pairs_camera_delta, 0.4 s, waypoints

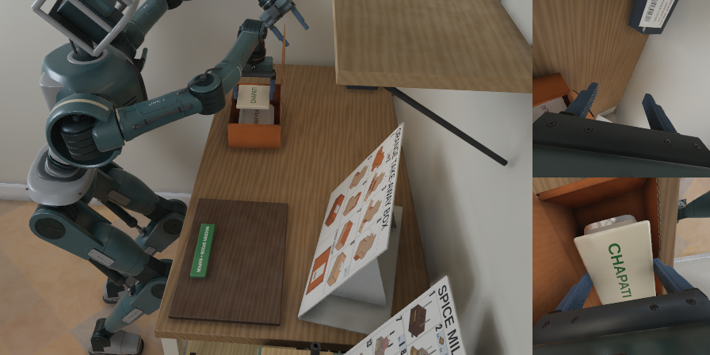R -38 -255 1657, -2 78 63, -100 -3 1, 99. L 96 -469 1765, 63 77 11, 72 -52 -45, 75. Base. Camera 968, 1 -77 -63

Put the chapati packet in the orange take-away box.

R: position x=+4 y=+10 z=+5 rotation rx=+0.3 ry=+0.1 rz=-0.1 grip=-3 | L: position x=+0 y=+0 z=-1
